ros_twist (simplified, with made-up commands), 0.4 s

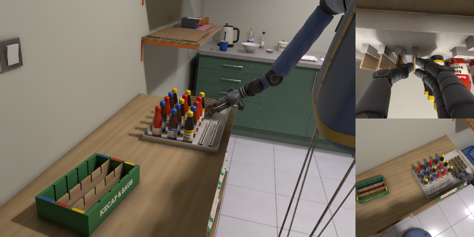R 578 -714 56, 81 5 -58, -6 100 0, 0, tips 0 -12 176, 15 9 178, -15 10 178. Base. Camera 288 879 663, 26 -88 -39, -95 -31 7

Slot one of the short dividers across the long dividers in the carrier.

twist: {linear: {x: -0.001, y: -0.001, z: 0.062}, angular: {x: 0.00, y: 0.00, z: 0.00}}
gripper: {position: 0.000}
thumb: {thumb_x: 0.000, thumb_y: 0.029, thumb_z: -0.019}
index: {index_x: 0.000, index_y: -0.024, index_z: -0.014}
middle: {middle_x: 0.000, middle_y: -0.022, middle_z: -0.011}
cmd_vel: {linear: {x: 0.000, y: 0.000}, angular: {z: 0.000}}
